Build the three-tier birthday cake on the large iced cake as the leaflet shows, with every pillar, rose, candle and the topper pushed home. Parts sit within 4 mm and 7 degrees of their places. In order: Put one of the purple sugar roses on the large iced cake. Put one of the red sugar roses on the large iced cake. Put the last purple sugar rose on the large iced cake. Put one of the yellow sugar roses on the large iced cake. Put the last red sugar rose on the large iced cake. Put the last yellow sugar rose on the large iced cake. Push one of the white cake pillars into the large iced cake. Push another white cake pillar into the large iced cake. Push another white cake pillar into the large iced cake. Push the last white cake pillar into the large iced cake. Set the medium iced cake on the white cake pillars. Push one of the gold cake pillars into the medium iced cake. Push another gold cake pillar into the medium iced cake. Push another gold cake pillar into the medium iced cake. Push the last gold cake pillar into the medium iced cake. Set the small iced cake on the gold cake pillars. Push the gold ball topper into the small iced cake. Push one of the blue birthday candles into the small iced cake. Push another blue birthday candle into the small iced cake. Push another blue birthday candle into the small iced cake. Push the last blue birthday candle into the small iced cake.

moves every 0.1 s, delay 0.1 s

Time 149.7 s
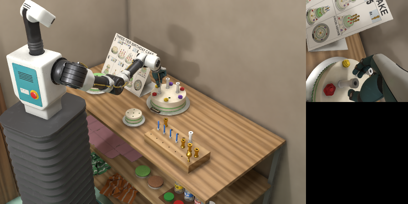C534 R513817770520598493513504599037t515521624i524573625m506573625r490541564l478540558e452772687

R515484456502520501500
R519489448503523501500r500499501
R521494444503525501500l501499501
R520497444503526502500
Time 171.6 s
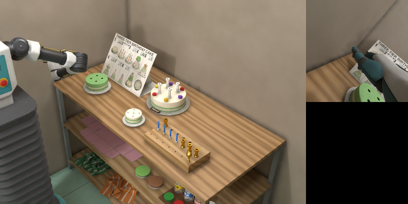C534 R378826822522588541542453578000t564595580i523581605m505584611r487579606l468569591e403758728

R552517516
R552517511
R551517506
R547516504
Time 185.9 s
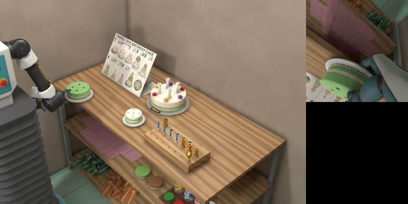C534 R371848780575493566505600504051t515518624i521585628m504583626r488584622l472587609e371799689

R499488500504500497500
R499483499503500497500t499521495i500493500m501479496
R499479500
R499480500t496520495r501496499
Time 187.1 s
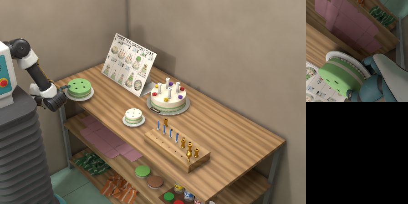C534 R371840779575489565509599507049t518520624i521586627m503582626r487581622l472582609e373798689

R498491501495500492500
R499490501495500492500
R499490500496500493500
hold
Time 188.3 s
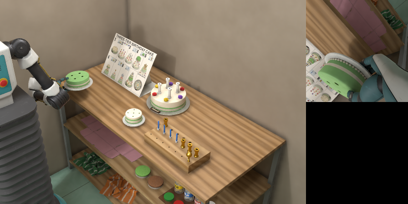C534 R370825785563486577520598501049t515519624i521585627m504582626r488581621l472582609e382793693

R496465520501483499500
R496467520501483499500
R497471519501484499500
R497474519501485500500
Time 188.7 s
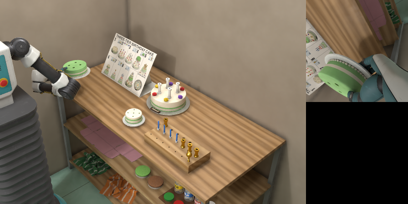C534 R368812794543487589519598505049t514519624i521584627m504582626r488581621l472582609e399778704

R497482516501487500500
R496490514501490499500
R496496508501494499500
hold
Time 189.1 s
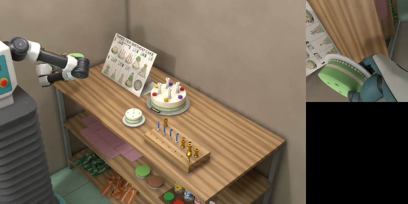C534 R367807800528487595517598508049t514519624i521584627m504582625r488581621l472582609e407759718

hold
hold
hold
B499499499
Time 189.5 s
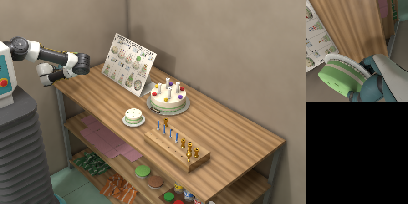C534 R366807800527487595517598508049t514519624i521584627m504582625r488581621l472582609e407759718

B497497495
B493494488
R501497499502500500500 B489490480
R502497499 B486486474
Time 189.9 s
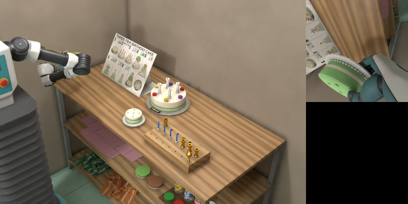C534 R371807799529487595518598508049t514519624i521584627m504582625r488581621l472582609e413758715

Rt498522494i500495499 B482483468
B479481462
B476478457
B473476452
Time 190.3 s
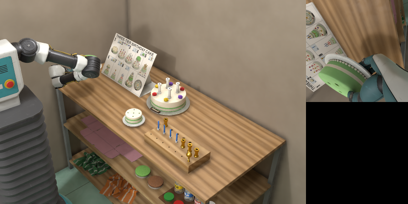C534 R393807792537487592518598507049t514519624i521584626m504582625r488581621l472582609e425758706

B470474449
B469473446
R499497498 B468472444
B467471442
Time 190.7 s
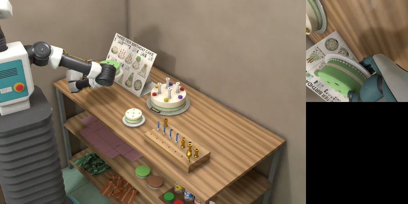C534 R432807773552487584519598504049t515519624i521585626m504582625r488581621l472582609e452758680

B467471442
B467472443
B468473444
B469473446
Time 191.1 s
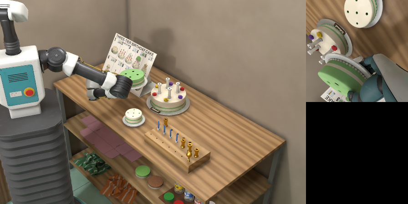C534 R468807747566487574519598501049t515519624i521585626m504582625r488581621l472582609e471758652

B471474449
B474476454
B476479458
B479481463
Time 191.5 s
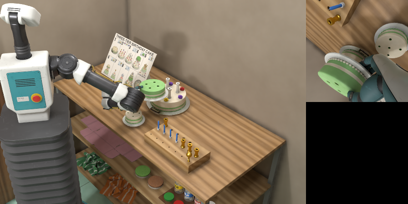C534 R492807723575487565519598498049t515519624i521585626m504582625r488581621l472582609e481758632

B482484468
B486487474
B490491481
B494494489
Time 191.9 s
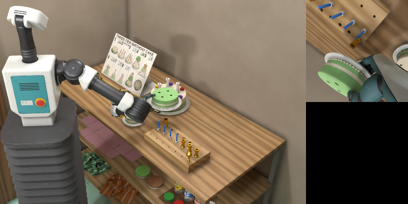C534 R508807704581487558518598496049t515519624i521585626m504582625r488581621l472582609e488759614

hold
hold
hold
hold
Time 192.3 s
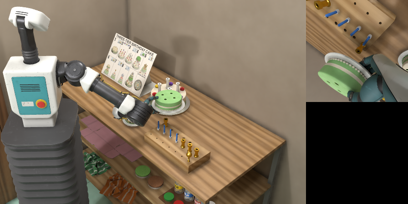C534 R510807700582487556518598496049t515519624i521585626m504582625r488581621l472582609e490759611

hold
hold
R500496509501498499500
R501493519501495499500
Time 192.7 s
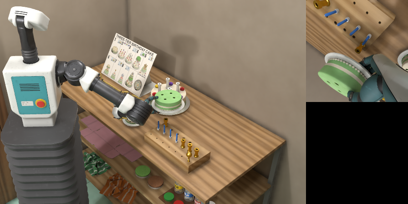C534 R511807700582487556518598496049t515519624i521585626m504582625r488581621l472582609e490758611

R504491531501492499500
R506492538500489499500
R507494543500488499500
R507495544500487499500
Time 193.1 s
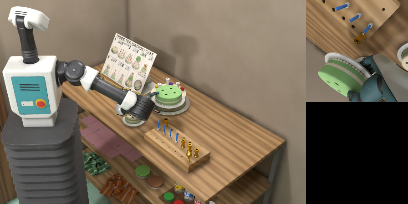C534 R512805711576487564518598498049t515519624i521585626m504582625r488581621l472582609e493755617

R507495545501487499500
R506495545501487499500
R506496546501487500500
R507497546501486500500
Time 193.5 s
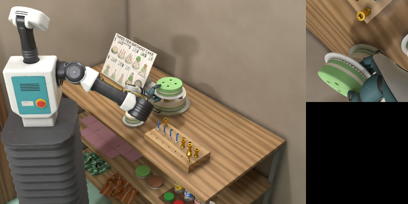C534 R515804729564487576518598502049t515519624i521585626m504582625r488581621l472582609e490763621

R507498545501487499500
R506499542501488499500
R504501536501489499500
R504502530501490499500
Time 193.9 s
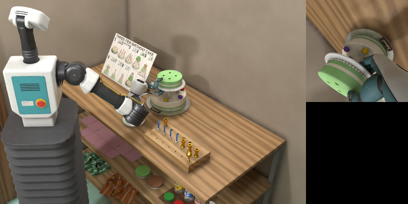C534 R518804747550487586517598505049t515519624i521585626m504582625r488581621l472582609e484774629

R502504522501493500500
R500504515501495500500
R499502508
hold
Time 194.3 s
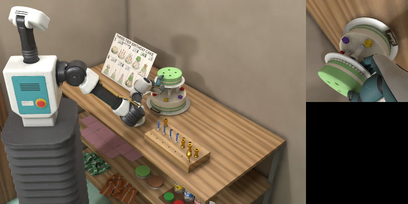C534 R519807757541487590516599507049t515519624i521585626m504582625r488581621l472582609e479780636

R498497500
R498497499
hold
hold
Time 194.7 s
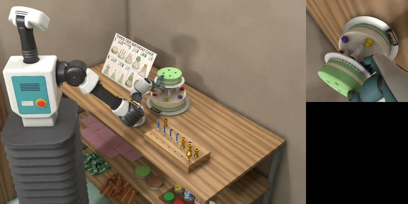C534 R519807758540488591516599507049t515519624i521585626m504582625r488581621l472582609e479781637

hold
R498495499
hold
hold
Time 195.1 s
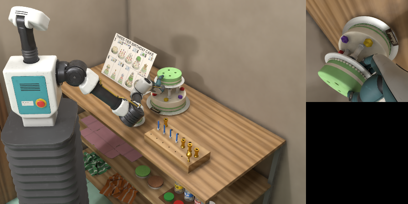C534 R519807758540488591515599507049t515519624i521585626m504582625r488581621l472582609e479780636

hold
R499501501503500500500
R498504502505499501500
R498506501
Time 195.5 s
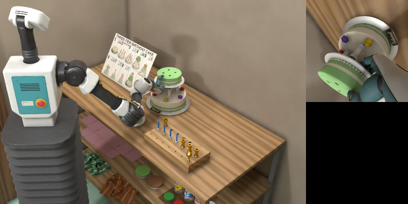C534 R519808758540486590515599508049t515519624i521585626m504582625r488581621l472582609e478782637

R498504500
R498504500
R499504500
R499502500
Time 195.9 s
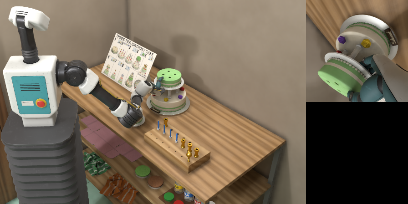C534 R518811758540485591514599510049t515519624i521585626m504582625r488581621l472582609e476783637

R499499500
hold
R499497500t498522494m502480494r499497500
hold
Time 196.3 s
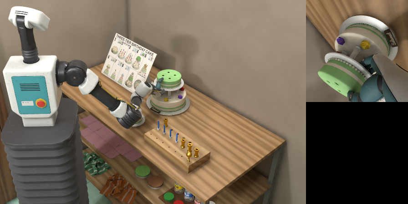C534 R518812758540485591514599510049t515519624i521585626m504582625r488581621l472582609e475784637

hold
hold
hold
R499497499500500500500t498511498i500497500m501490498r500498500
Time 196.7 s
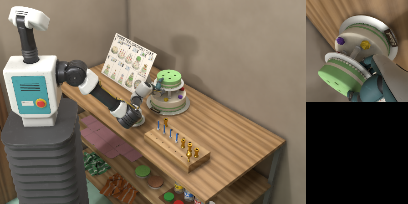C534 R518812758540485591514599510049t516519624i521585626m504582625r487581621l472582609e475784637

Rt500499500i499500500m500499500r501500500
Rt500498500i500502500m500502500r500502500l500502500
Rt500496500i500504500m500503500r500504500l500504500
Rt500485500i500510500m500509500r500510500l500510498
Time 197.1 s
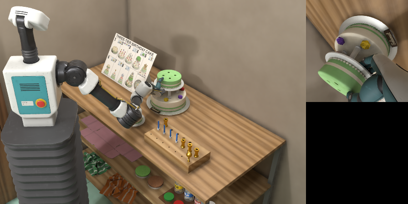C534 R518812758540486591513599510056t516516624i521588626m504586625r487584621l472585609e476784637

R498498498t499484500i500512499m500510500r500510500
R495499492t499490500i500509499m500508500r500508500
R492500483i500500499m500500501r500501500
R488500474i500494500m500496500r500498500
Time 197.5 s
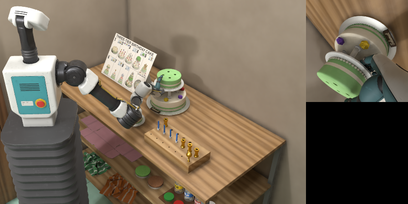C534 R517812755540485591514599510081t515502624i521599625m504596625r487594621l472593608e477782634

R486499469i500492500
R486499470
R487499475
R491499486
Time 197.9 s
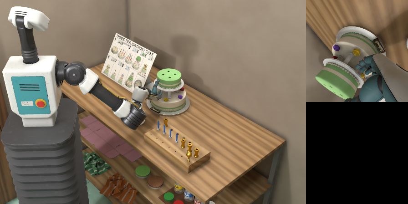C534 R512812743540485591513599510075t515502624i521591625m504592625r487592621l472593608e484774624

R496498495
hold
hold
R499499501
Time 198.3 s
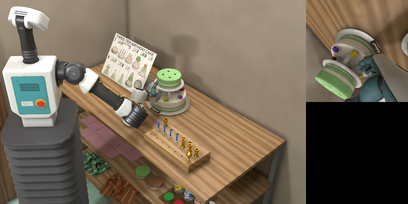C534 R511812742540485591514599510075t515502624i521591625m504592625r487592621l472593608e485772622

Ri500501500
Rt500497500i501504500m500502500r500493500l501499501
Rt500492500i502509500m501507501r501468490l502484503
Rt500488499i502509500m502512501r502451467l506455492
Rt501489498i502509499m502512500r502461451l507448467
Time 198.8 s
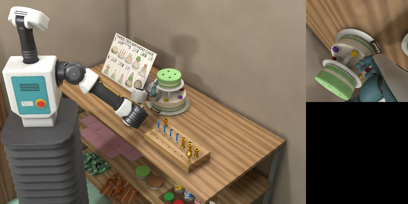C534 R511812742540485591514599510091t515494624i523600625m505599626r488557608l475570610e485772622

Ri501506499r502482461l504469453
Rr501497482l501492466
Rl500502484
Rr500500498
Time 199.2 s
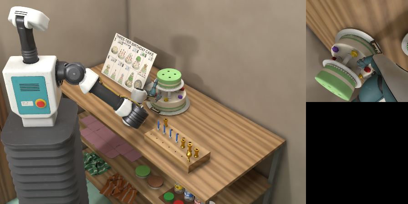C534 R511812742540485591514599510096t515488623i524606624m506606625r490539570l479539563e485772622

Rr500500498l500501497
Rr500501497l500500498
Rr500500498
Rr500500498
Rr500500499
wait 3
R491493502502505505500t500504502i500497501m500498500
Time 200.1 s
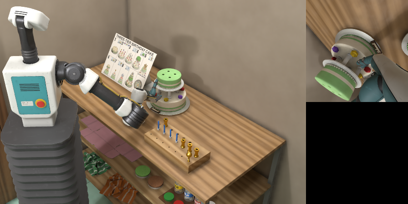C534 R511812742540485591514599510096t515487623i524606624m506606625r490540566l479539559e485772622

R483487504503510511500t500518502i500488501m500488500
R475486506504515517500i500488501
R471489506505517520500i500490500m500488500
R470493506505519521500t499510500i500490500m500488500
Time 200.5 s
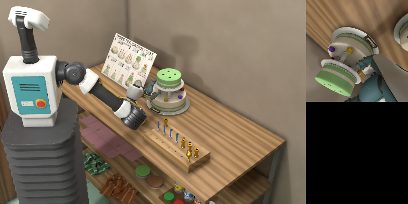C534 R505808743555490583498599513076t516504625i524593626m506595625r490540566l479539559e479780625

R470494507505519521500t499512500i500490500m500488500
R470495508505518521500t500512500i500490500m500488500
R471496508505518522500t500509500i500490500m500488500
R472497507505518521500t500502500i500495500m500495500
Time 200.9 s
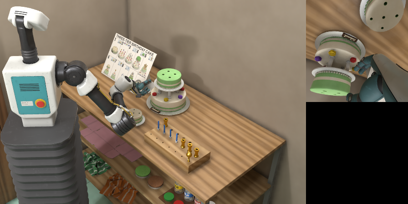C534 R496807744573502568477595522052t515515625i524582626m506582626r490540566l479539559e467790631

R472497506505519521500t500502500i500494500m500496500
R472498506505519521500t500502499i500497499m500498499
R472498507505519521500t501510498i500494499m500494499r500501498l500500498
R473500507505518521500t500501500i500499500m500499500r500501500l501500500
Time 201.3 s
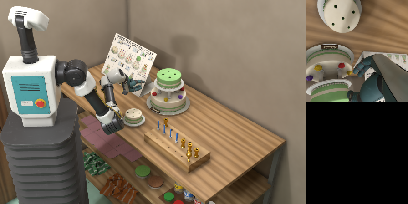C534 R484807746585525546456581539039t515520624i523574625m506574625r490540566l479539559e450800646

R474502506505518520500l500500501
R479506505504515517500r500500501
R484508503503512513500t500498500
R491505501502506508500
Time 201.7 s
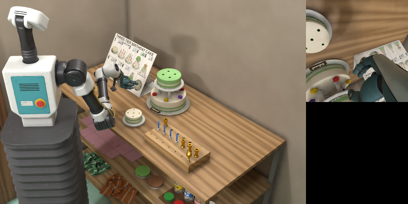C534 R475810748585545528447565554037t515521625i524573626m506573625r490541566l479539560e442801653

R496501500501502503500
hold
hold
hold
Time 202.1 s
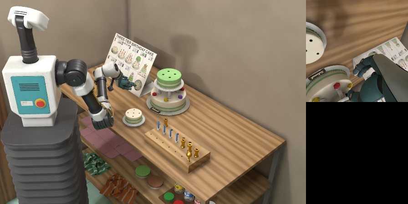C534 R473812748583549525446562557038t515520624i524573626m506573625r490541566l478539560e441801653

hold
hold
R499499500
hold
R499499499
R499499499
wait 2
B501500497
B505502489
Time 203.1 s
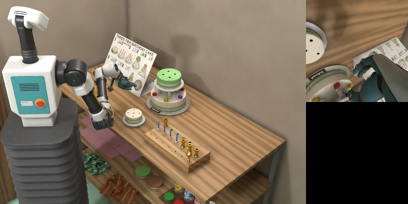C534 R473812748584549525446562557038t515520624i524573626m506573625r490541566l478539560e441801653

B510504476
B515505464
B520506452
B524508442
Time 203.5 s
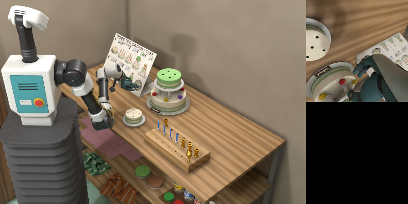C534 R480812743585549519451562561038t515520624i524573626m506573625r490541566l478539560e441801652

B527509434
B530509427
B532509422
B533510421
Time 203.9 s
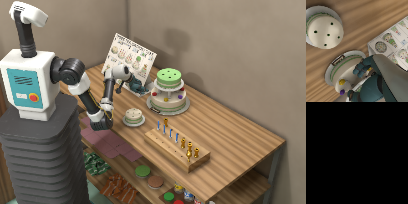C534 R497812732587549501464562570038t515520624i524573626m506573625r490541566l478539560e440801649

B532510422
B532509423
B530508427
B527508434
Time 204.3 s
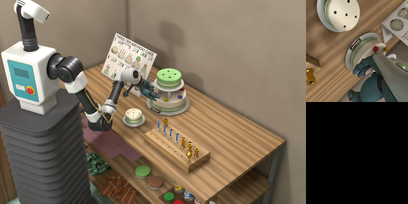C534 R513812715585549482481562576038t515520624i524573626m506573625r490541566l478539560e439801647

B524508442
B519507452
B515505463
B510503476
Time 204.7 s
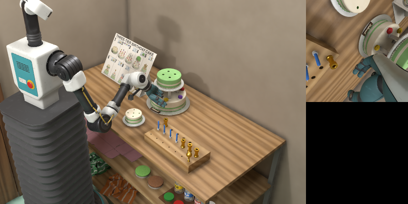C534 R521812702582549469492562578038t515520624i524573626m506573625r490541566l478539560e438801646

B505501489
hold
hold
hold
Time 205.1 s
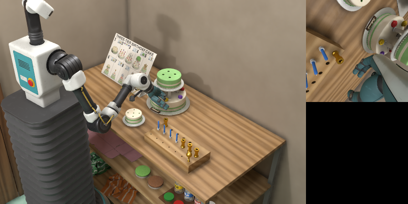C534 R523812698580549466496562578038t515520624i524573626m506573625r490541566l478539560e437801645

hold
hold
hold
hold
